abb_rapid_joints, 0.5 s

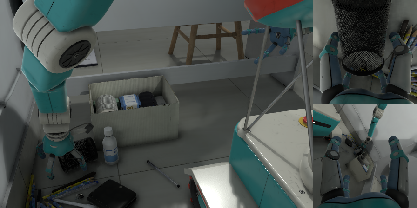R joints 55 17 -5 43 97 -101 -31, 491 -103 323, -36 93 -11, 92 37 15, 126, tips 0 -73 123, 72 0 123, 0 72 123, -72 0 123. L joints 32 42 -34 40 54 -24 65, 407 548 43, 24 13 -96, -39 -90 -22, 113, tips 0 73 122, 73 0 123, 0 -53 123, -53 0 123. Torso joints 21. Camera -252 406 609, 83 -19 -52, -23 -97 -1
T_ROB_R: MoveAbsJ [54.9,16.5,-4.8,42.8,96.6,-101.4,-30.8], vmax, fine, tool0;
T_ROB_R: g_MoveTo 126.1;
T_ROB_R: Set_thumb [0.0,-72.6,123.2];
T_ROB_R: Set_index [72.4,0.0,123.3];
T_ROB_R: Set_middle [0.0,72.4,123.3];
T_ROB_R: Set_ring [-72.4,0.0,123.3];
T_ROB_L: MoveAbsJ [31.6,42.0,-34.4,40.3,54.1,-23.7,64.6], vmax, fine, tool0;
T_ROB_L: g_MoveTo 112.9;
T_ROB_L: Set_thumb [0.0,72.9,121.7];
T_ROB_L: Set_index [73.0,0.0,122.5];
T_ROB_L: Set_middle [0.0,-53.4,123.5];
T_ROB_L: Set_ring [-53.1,0.0,122.9];
Set_torso [20.6];

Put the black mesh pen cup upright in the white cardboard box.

T_ROB_L: g_MoveTo 102.8;
T_ROB_L: Set_thumb [0.0,63.0,123.2];
T_ROB_L: Set_index [68.8,0.0,123.8];
T_ROB_L: Set_middle [0.0,-53.2,123.5];
T_ROB_L: Set_ring [-53.2,0.0,122.8];
